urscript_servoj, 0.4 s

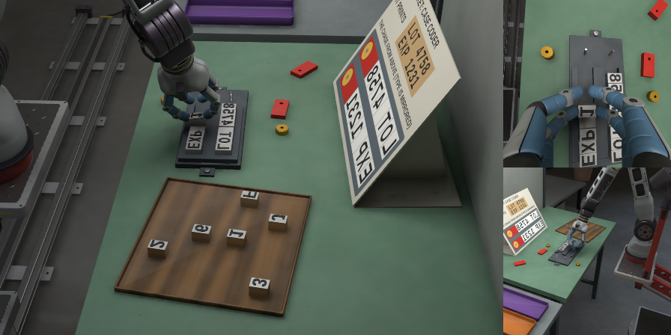R joints -5 16 140 63 27 -55, 678 136 60, 14 42 -90, 99 0 15, 6, tips 18 -13 143, 18 9 142, -18 20 146, -18 -21 146. Torso joints 355. Camera 857 -1201 927, -4 80 -60, 100 5 -1
servoj([-0.0887, 0.2785, 2.4432, 1.1003, 0.4754, -0.9565])
rq_move(242)
set_thumb([0.018, -0.013, 0.143])
set_index([0.018, 0.009, 0.142])
set_middle([-0.018, 0.020, 0.146])
set_ring([-0.018, -0.021, 0.146])
set_torso([0.355])

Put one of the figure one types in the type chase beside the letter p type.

servoj([-0.0896, 0.2910, 2.4464, 1.1303, 0.4682, -0.9881])
rq_move(244)
set_index([0.018, 0.010, 0.143])
set_middle([-0.018, 0.008, 0.142])
set_ring([-0.018, -0.009, 0.142])
